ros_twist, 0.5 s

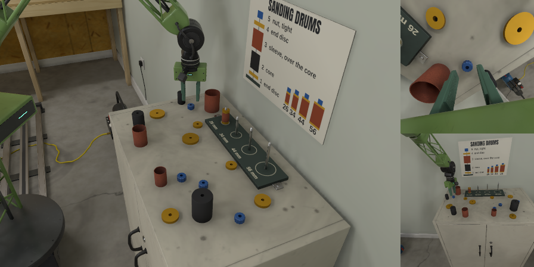R 832 245 42, 0 0 -100, -99 -13 0, 40. Base. Camera 1069 -783 656, -15 79 -59, 98 20 1

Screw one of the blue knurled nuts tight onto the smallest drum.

twist: {linear: {x: 0.000, y: 0.002, z: -0.071}, angular: {x: 0.00, y: 0.00, z: 0.00}}
gripper: {position: 0.040}
cmd_vel: {linear: {x: 0.000, y: 0.000}, angular: {z: 0.000}}
